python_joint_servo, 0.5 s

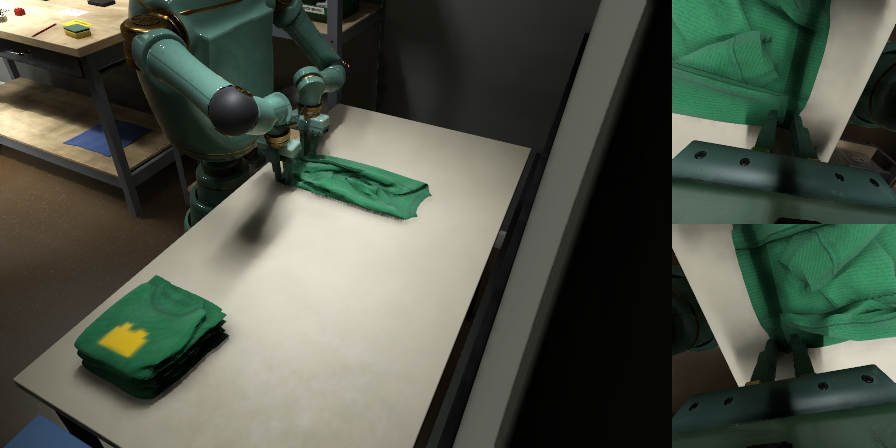R joints 91 23 -123 129 -142 74 4, 280 -71 16, 0 9 -100, 100 0 0, 21. L joints 37 28 -69 130 87 -131 40, 278 74 17, 1 -9 -100, -100 -1 -1, 20. Torso joints 319. Base. Camera 920 -1003 763, -35 69 -63, 89 46 1
right.servo_j([1.588, 0.396, -2.146, 2.245, -2.479, 1.289, 0.071])
right.gripper.move(0.021)
left.servo_j([0.638, 0.496, -1.196, 2.261, 1.526, -2.288, 0.691])
left.gripper.move(0.020)
torso.move(0.319)
base.move(0.000, 0.000, 0.000)

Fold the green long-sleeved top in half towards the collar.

right.servo_j([1.587, 0.397, -2.147, 2.225, -2.472, 1.280, 0.055])
right.gripper.move(0.010)
left.servo_j([0.642, 0.492, -1.189, 2.241, 1.522, -2.280, 0.671])
left.gripper.move(0.010)
